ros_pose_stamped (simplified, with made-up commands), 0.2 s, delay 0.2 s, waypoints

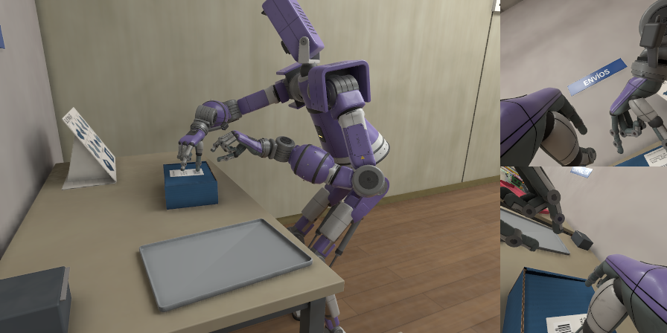R 575 106 907, 17 24 -96, 56 78 30, 59, tips 15 -3 125, 15 97 125, 6 44 74, -10 40 66. L 490 171 965, 88 -3 -48, -48 -10 -87, 12, tips 15 -28 124, 15 -66 126, 6 -43 74, -10 -40 66. Base. Camera 662 1205 1230, -25 -93 -29, -96 26 -1
right_pose: {position: {x: 0.5747, y: 0.1060, z: 0.9070}, orientation: {x: 0.304, y: 0.941, z: 0.142, w: 0.047}}
right_gripper: {position: 0.0585}
right_thumb: {thumb_x: 0.0151, thumb_y: -0.0032, thumb_z: 0.1246}
right_index: {index_x: 0.0150, index_y: 0.0970, index_z: 0.1251}
right_middle: {middle_x: 0.0065, middle_y: 0.0438, middle_z: 0.0743}
right_ring: {ring_x: -0.0099, ring_y: 0.0402, ring_z: 0.0662}
left_pose: {position: {x: 0.4901, y: 0.1707, z: 0.9652}, orientation: {x: -0.633, y: 0.580, z: -0.387, w: 0.335}}
left_gripper: {position: 0.0122}
left_thumb: {thumb_x: 0.0148, thumb_y: -0.0275, thumb_z: 0.1243}
left_index: {index_x: 0.0152, index_y: -0.0661, index_z: 0.1256}
left_middle: {middle_x: 0.0064, middle_y: -0.0434, middle_z: 0.0737}
left_ring: {ring_x: -0.0099, ring_y: -0.0404, ring_z: 0.0659}
base: {forward: 0.0000, left: 0.0000, turn_left: 0.000}

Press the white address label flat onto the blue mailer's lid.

right_pose: {position: {x: 0.5744, y: 0.1058, z: 0.9095}, orientation: {x: 0.303, y: 0.941, z: 0.143, w: 0.044}}
right_gripper: {position: 0.0580}
right_thumb: {thumb_x: 0.0144, thumb_y: -0.0030, thumb_z: 0.1245}
right_index: {index_x: 0.0155, index_y: 0.0965, index_z: 0.1254}
right_middle: {middle_x: 0.0065, middle_y: 0.0438, middle_z: 0.0744}
left_pose: {position: {x: 0.4902, y: 0.1698, z: 0.9644}, orientation: {x: -0.633, y: 0.580, z: -0.388, w: 0.335}}
left_thumb: {thumb_x: 0.0147, thumb_y: -0.0276, thumb_z: 0.1243}
left_index: {index_x: 0.0153, index_y: -0.0653, index_z: 0.1256}
left_middle: {middle_x: 0.0064, middle_y: -0.0432, middle_z: 0.0739}
left_ring: {ring_x: -0.0099, ring_y: -0.0400, ring_z: 0.0654}
base: {forward: -0.0003, left: -0.0003, turn_left: 0.000}
